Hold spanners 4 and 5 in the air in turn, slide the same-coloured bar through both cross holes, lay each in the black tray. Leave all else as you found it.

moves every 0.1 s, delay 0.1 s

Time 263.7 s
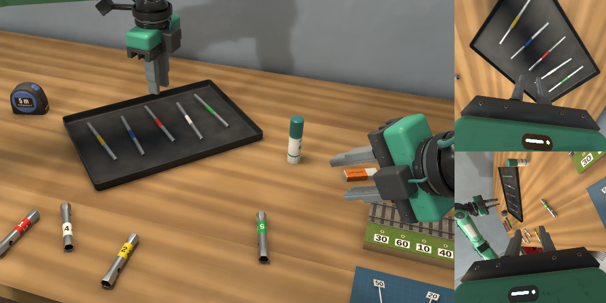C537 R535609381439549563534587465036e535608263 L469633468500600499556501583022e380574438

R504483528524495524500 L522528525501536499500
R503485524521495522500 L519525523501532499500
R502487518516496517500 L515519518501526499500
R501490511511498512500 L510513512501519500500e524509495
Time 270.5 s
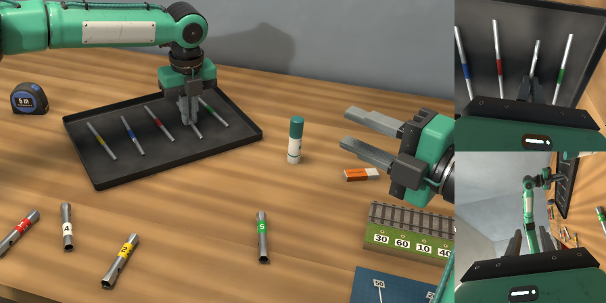C537 R538602393425500566500600500036e526618281 L479658480500600500592500540007e396588436

L505467489500497500500
L510460481500495500500
L516458470500494500500e509480495
L521460461500493500500e512478493
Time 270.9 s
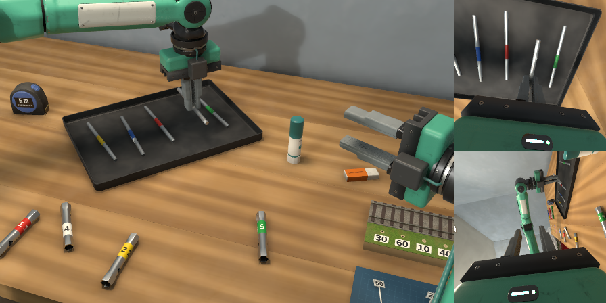C537 R538602393425500566500600500036e526618281 L483643473500600500589500546007e396581436

L524464456500492500500e516481492
L525468454500492500500e518484491
L526470453500492500500e522486490
L526470452499492500500e524485488
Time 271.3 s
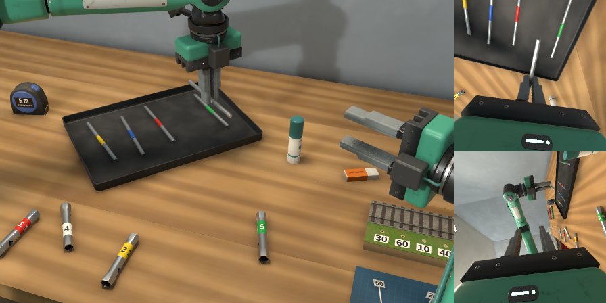C537 R538602393425500566500600500036e526618281 L492631457500600501584499555007e400574433

L526471452499492500500
L526471453500492500500
L526471452500492500500
L526470452500492500500e529485481
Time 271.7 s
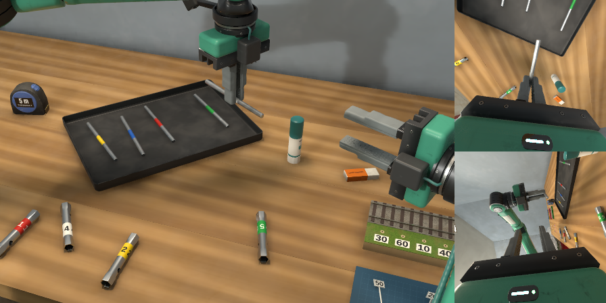C537 R538602393425500566500600500036e526618281 L503619437500600500577500564007e408568429

L526470453500492500500e530483478
L525472455500492500500e530485477
L522475460500493500500e527488478
L517480467500495500500e522492481
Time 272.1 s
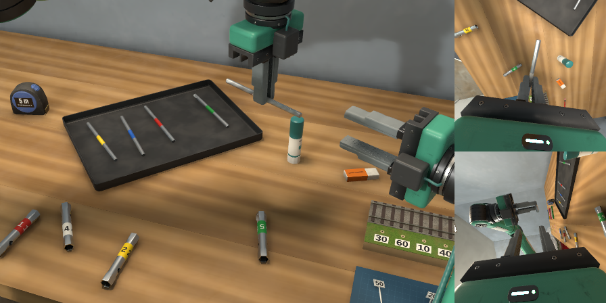C537 R538601393425500566500600500036e526618281 L515606416500600500568500573007e421559418

L512485477e517495485
L507490485500499500500
hold
hold
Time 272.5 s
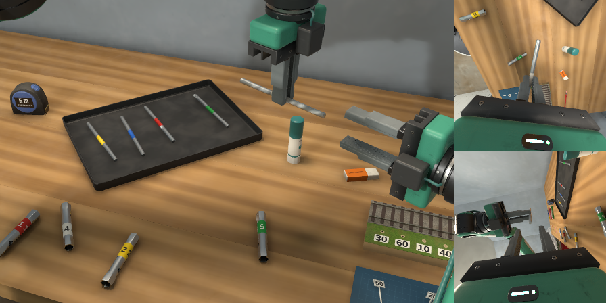C537 R538602393425500566500600500036e526618281 L519602410499600500566500575007e425557415

hold
hold
hold
L498499500
hold
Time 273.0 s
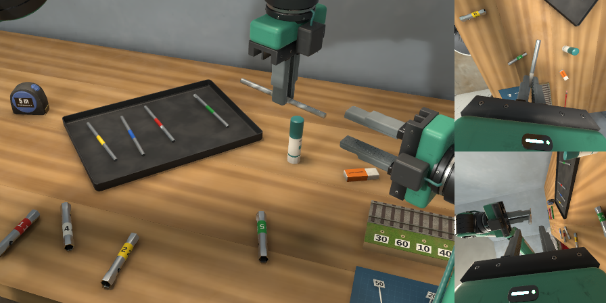C537 R538602393425500566500600500036e526618281 L519602410499600500566500575007e425557415

hold
L499499499
hold
R498499499
R495499503
R491499508
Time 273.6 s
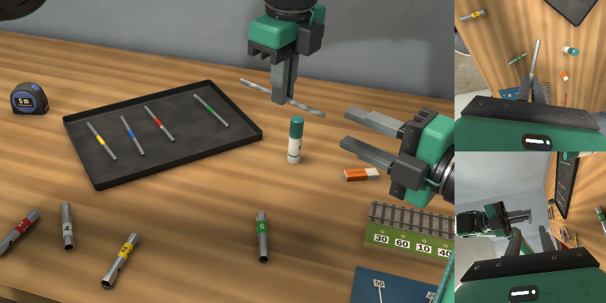C537 R538602393425500566500600500036e526618281 L518602410500600500566500575007e425557415

R486499515
R481499520
R477499522
R476499520
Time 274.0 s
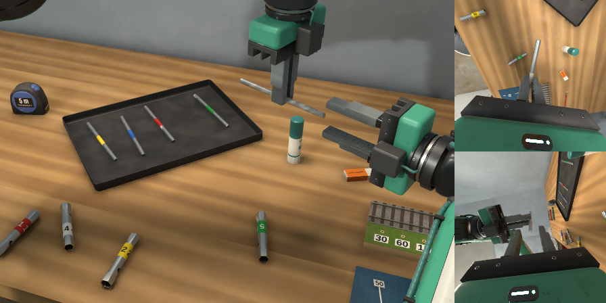C537 R530602401425500566500600500036e523617287 L518602410500600500566500575007e425557415

R480498515
R486498510
R492499505
hold
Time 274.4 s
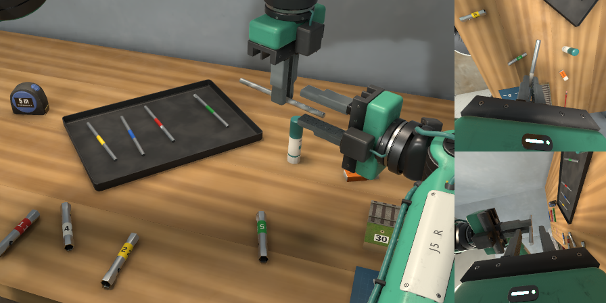C537 R524602407425500566500600500036e521618290 L518602410500600500566500575007e425557415

R500499498
hold
R499498498501500500464
hold
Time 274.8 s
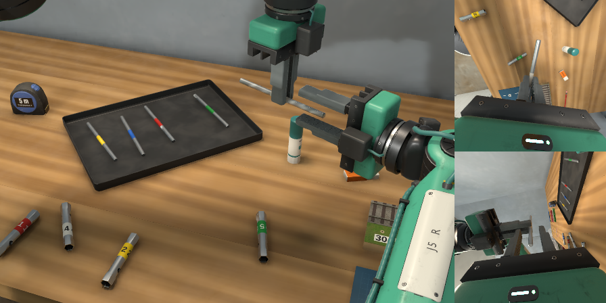C537 R524602407425500566500600500036e521618290 L518602410500600500566500575007e425557415

R499499498500500500500
hold
hold
hold
L499499499500500499521
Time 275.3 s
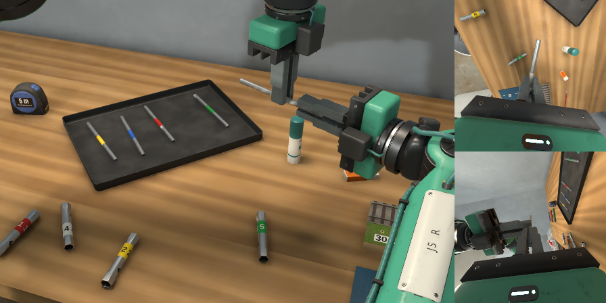C537 R524602407425500566500600500007e521618290 L518602410499600500566500575007e425557415

hold
hold
hold
L498496498
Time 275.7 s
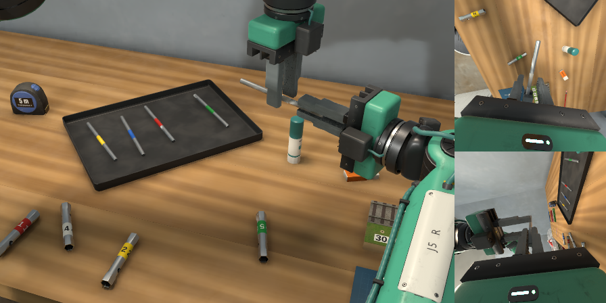C537 R524602407425500566500600500007e521618290 L518602410500600500566500575028e425557415

L495489498
R501499496 L486486497
R507499491 L472489495500501500500
R517498483 L458499494500504500500e467498520
